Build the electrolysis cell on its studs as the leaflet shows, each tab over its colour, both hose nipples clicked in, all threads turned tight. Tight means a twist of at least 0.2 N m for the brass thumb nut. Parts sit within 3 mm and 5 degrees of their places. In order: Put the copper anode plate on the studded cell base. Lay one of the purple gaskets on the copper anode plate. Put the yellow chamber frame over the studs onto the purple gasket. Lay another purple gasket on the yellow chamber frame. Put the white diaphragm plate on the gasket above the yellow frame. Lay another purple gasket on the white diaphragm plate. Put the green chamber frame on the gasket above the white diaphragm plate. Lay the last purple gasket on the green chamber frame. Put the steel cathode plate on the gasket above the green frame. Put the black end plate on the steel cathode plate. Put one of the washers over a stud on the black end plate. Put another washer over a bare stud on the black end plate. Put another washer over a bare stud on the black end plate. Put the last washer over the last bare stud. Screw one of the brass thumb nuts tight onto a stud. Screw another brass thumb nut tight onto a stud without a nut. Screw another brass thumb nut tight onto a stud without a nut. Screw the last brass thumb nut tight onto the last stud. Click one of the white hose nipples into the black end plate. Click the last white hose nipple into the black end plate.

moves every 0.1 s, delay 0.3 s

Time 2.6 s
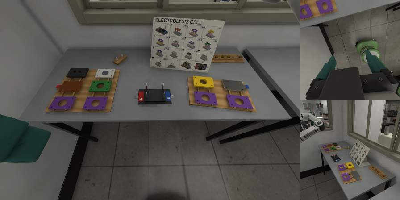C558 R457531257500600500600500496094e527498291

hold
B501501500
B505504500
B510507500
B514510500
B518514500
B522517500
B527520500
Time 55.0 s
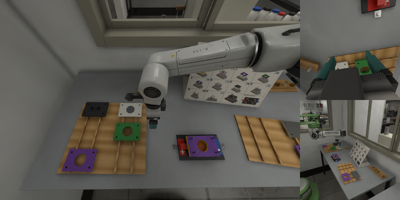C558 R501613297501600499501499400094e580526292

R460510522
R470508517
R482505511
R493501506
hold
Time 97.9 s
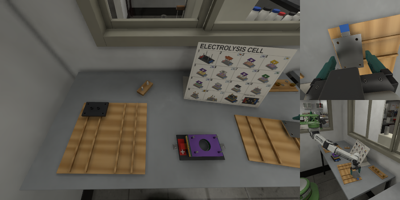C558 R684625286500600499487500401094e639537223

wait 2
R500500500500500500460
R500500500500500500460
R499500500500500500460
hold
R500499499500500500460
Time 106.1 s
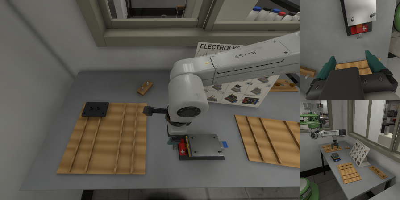C558 R518606280501600499502499400094e594519285

R448506519
R448506519
R447506519
R447506518
R448506518
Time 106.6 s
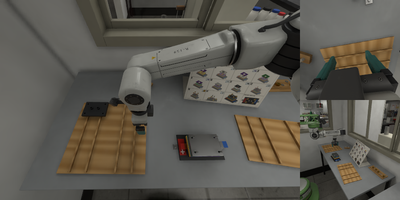C558 R489610290501600499501499400094e567526296

R448506519
R448506519
R448506519
R448506519
R449506519501501501500
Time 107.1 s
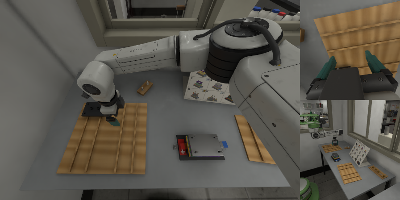C558 R460614300501600499501499400094e539532297

R453506518
R463504515
R474503511
R488501506
R497500502
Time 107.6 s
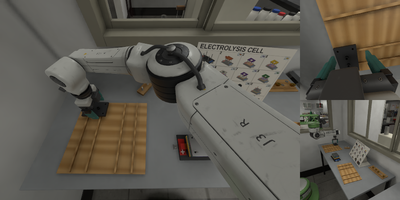C558 R433617309500600499500499400094e509539288

hold
hold
R500511502
R500522503
R500524501
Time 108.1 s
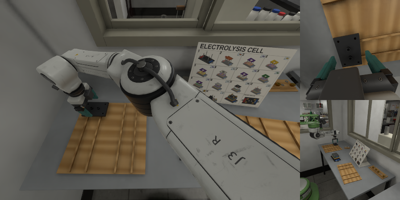C558 R426618312500600500500500400094e500541283

R501516500
R500508500
hold
R500500500
hold
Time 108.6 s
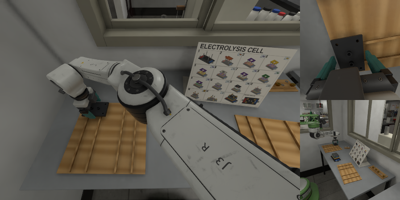C558 R426627312500600500500500400094e498546280

hold
hold
R500500500500500500460
R500500500500500500460
R500499499500500500460
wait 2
R500500500500500500460
R500500500500500500490
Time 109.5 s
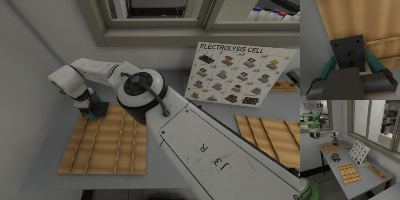C558 R426627313500600500500500400093e498546280

R500500500500500500490
R500495500500500500490
R501485500
R506476498
R516474494
R529479490
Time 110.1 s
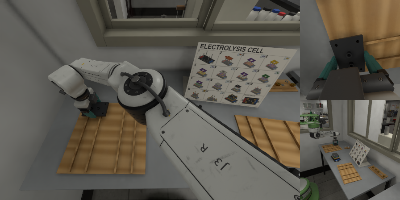C558 R426627313500600500500500400083e498546280

R540486486
R547490483
R550492482
R551492482
R552492481
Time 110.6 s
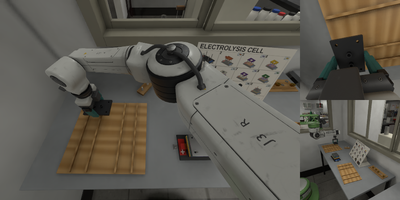C558 R437616309499600501500501400083e515537290

R552491481
R552492481
R552492482
R552492482499499499500
R552491482
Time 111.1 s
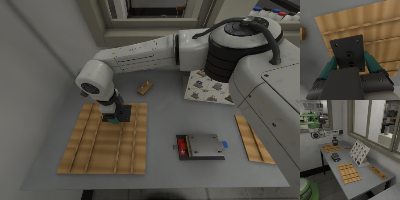C558 R464612299499600500500500400083e544530297

R552492481
R552492481
R551492481
R551492482
R552494482
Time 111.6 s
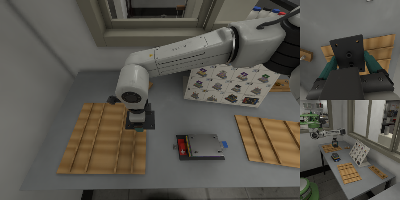C558 R493608289500600500501500400083e571523295

R552496482
R552498481
R552500482
R552502482500499500500
R551503481
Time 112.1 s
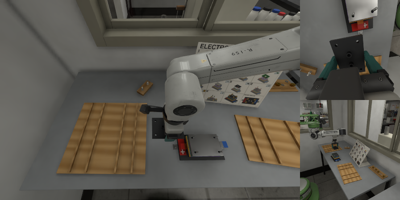C558 R521605280500600500501500400083e598517283

R549503482
R543502484
R532501488
R519501493
R508500497
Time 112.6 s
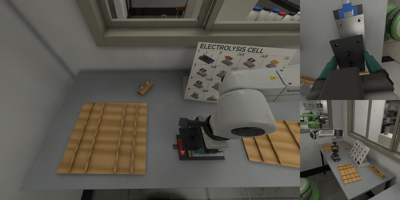C558 R548606270500600500502500400083e622512259

hold
hold
hold
R500502500
R501505500
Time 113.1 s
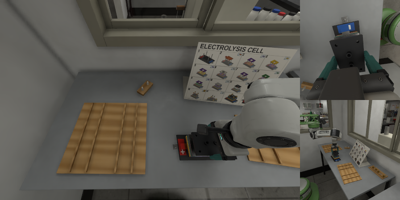C558 R558607267500600500502500400083e629509249

R500507500
R500506500
R500506500
R500506500
R500506500
R500505500
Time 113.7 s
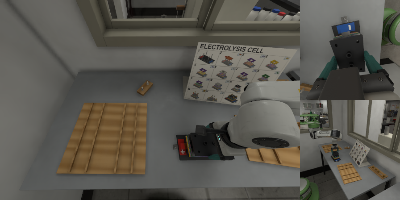C558 R558610267500600500502500400083e629512250

R500505500
R500505500
R500505500
R500504500
hold
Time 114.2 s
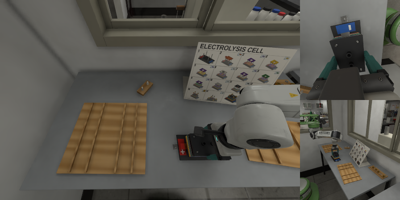C558 R558613267500600500502500400083e629514251

hold
R500499500
hold
hold
hold
R500500500500500500511
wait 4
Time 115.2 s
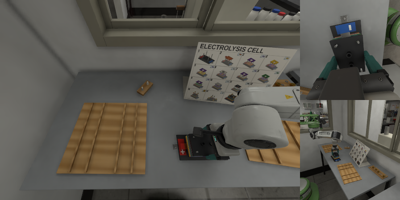C558 R558615267500600500502500400083e629516251

hold
R500496499
R500487499
R500479499
R500475500
R500478500
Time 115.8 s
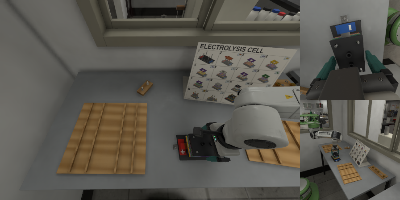C558 R558614267500600500502500400094e629515251

R499488500
hold
R500500500
hold
hold
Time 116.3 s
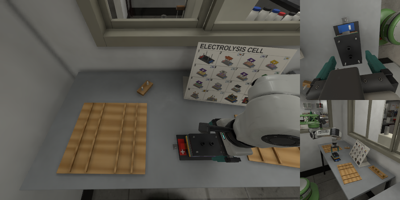C558 R558604267500600500502500400094e629507248

hold
B501497500
B502490500
B504481500
B506473500
B508465500
B510458500
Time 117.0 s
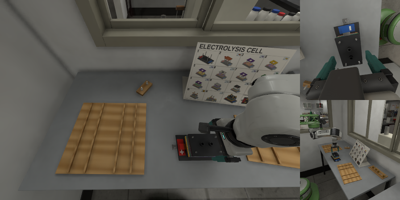C558 R559604267500600500502500400094e630507248

B511452500
B512446500
B513441500
B514437499
B515435499
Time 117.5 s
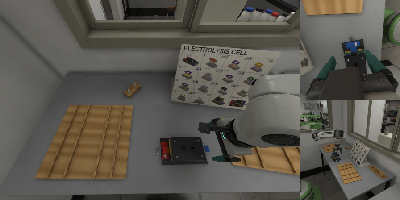C559 R556604269500600500501500400094e627507249

B515434500
B515434500
B514435500
B514437500
B514440500
